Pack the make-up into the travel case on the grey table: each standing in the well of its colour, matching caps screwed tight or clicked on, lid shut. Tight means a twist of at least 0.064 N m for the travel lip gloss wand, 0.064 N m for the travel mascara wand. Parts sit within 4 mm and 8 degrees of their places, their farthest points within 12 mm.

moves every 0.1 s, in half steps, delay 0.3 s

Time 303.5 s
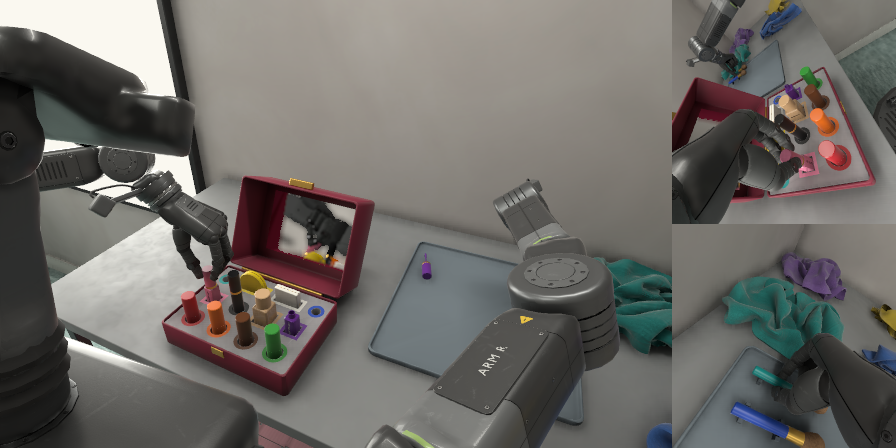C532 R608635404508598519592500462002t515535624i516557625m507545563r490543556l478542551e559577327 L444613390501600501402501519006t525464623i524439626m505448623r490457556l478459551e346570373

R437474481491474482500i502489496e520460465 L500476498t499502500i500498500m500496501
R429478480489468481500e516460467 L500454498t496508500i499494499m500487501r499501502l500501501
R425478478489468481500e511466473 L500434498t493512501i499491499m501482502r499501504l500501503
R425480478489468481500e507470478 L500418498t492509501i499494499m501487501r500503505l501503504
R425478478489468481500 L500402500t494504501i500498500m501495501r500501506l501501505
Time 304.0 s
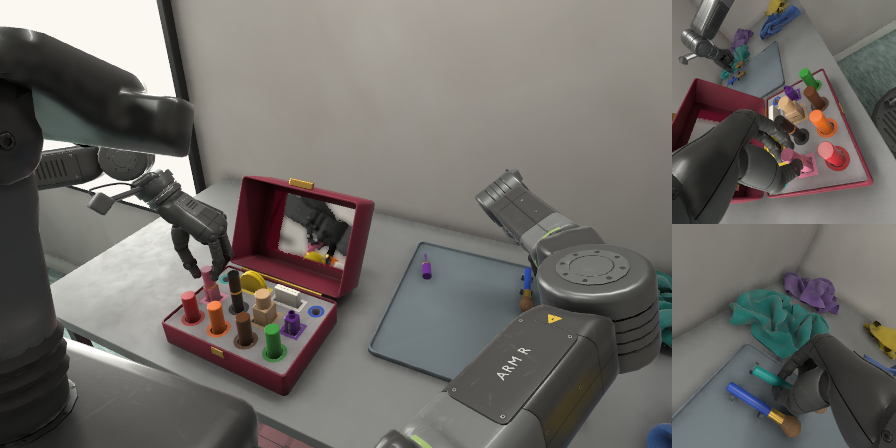C532 R599626401514598516596490474002t515535624i516557625m507545563r490543556l478542551e563569321 L443612389500600500402500519012t526467623i525436626m505445623r491457556l478459551e346569373

R425482480487468481500 L500394500e520460501
R425478480489468481500 L506386500498500502500t498500500r500499503l500500503e526450501
R425480478489468481500 L512388499r500500502e540448506
R425482478489468481500 L522388503494502504500t499500500r500500502l500500502e553448509
R427478480489468481500 L534392506492504504500
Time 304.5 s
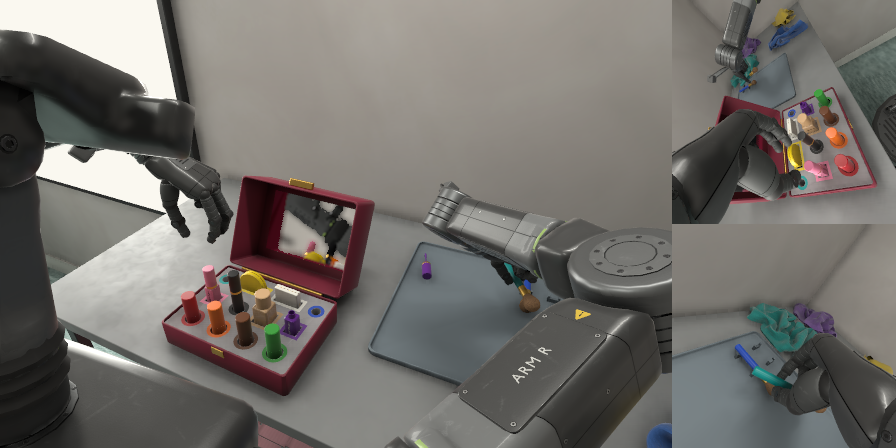C532 R580621396528595513596471505002t515535624i516557625m507545563r490543556l478542551e565560315 L443590389501600500402500519034t517477624i524429625m506429625r490459563l479461557e349561373

R427480480487468481500 L549400509488506507500
R429480480487468481500 L565412513484506509500r500501501
R429480482489468481500 L583430516481508513500e641452515
R431482484489468481500 L595458517479510513500e655466510
R431480484489468481500e475470511 L597496519479510513500e653492508
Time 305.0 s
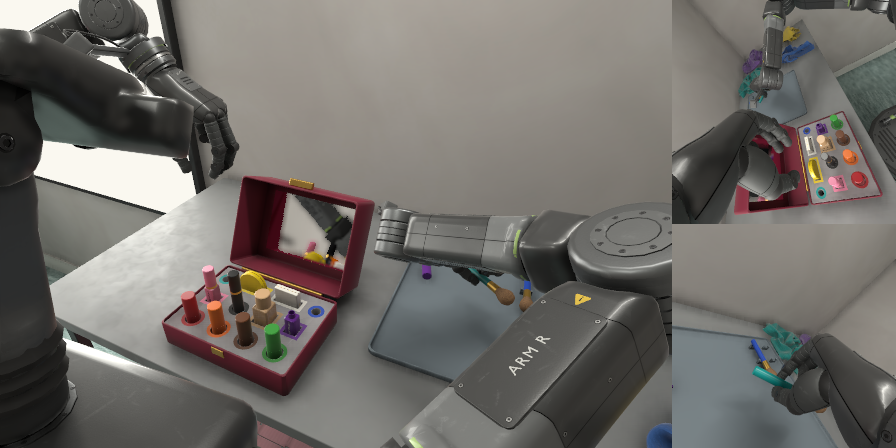C532 R561616390541590514583457535002t515535624i516557625m507545563r490543556l478542551e563554314 L450562391497600494402498522033t515477624i524429625m506429625r490459566l479461559e365548375

R433480485489468481500e473470511 L589528519479508513500e640514505
R433478487489468481500e471470512 L571538516483508511500
R431480488489466479500 L555536511486506507500
R433480487489466479500 L536528506492504504500
R435480487489468481500 L522518503496502502500
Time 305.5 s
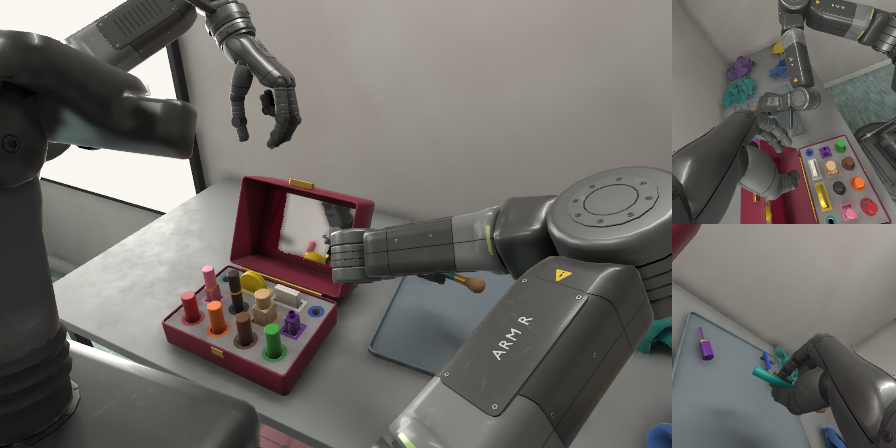C532 R544611387552583519560448561002t515535624i516557625m507545563r490543556l478542551e557547317 L473555395484596476405492531033t515477624i524429625m506429625r490460566l479461559e402542378

R435480489489468481500
R437480491489468481500e466474508
R438478495489468479500e466470506 L496498498
R440480495489468479500e468472504
R442480495489468481500e474476499
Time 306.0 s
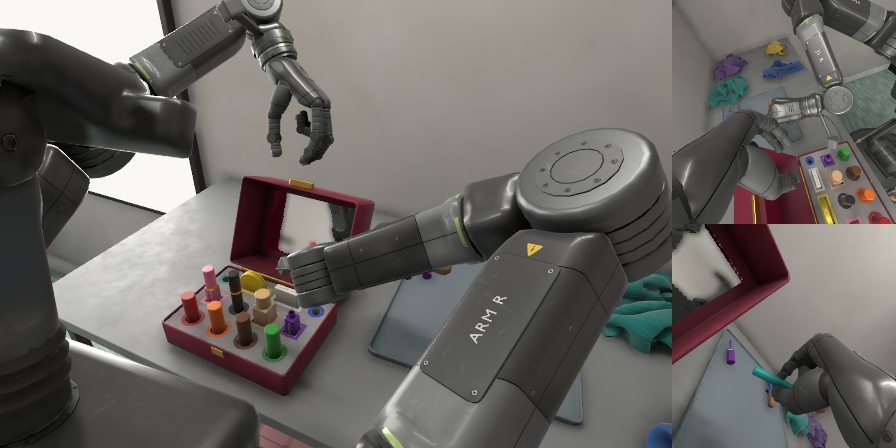C532 R528607384560575528529447580002t515535624i516557625m507545563r490543556l478542551e550541319 L483561397479593469407491535033t515477624i524429625m506429625r490460566l479461559e418546377

R444480495489468481500e478474495
R446480497489468481500
R446480499489466481500e496494496
R446480501489466481500e506502498
R448480501489468481500
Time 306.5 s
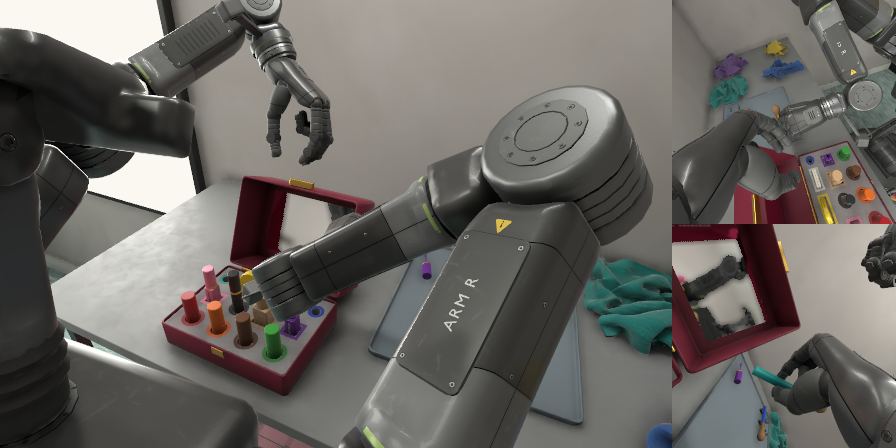C532 R513601384564566539495453588002t515535624i516557625m507545563r490543556l478542551e542533319 L482561397479593469407491535033t515477624i524429625m506429625r490460566l479461559e418546377

R448480501489468481500
R448480501489468481500
R450480501489468481500
R450480501489468481500e504496492
R450478501489466481500e508502494
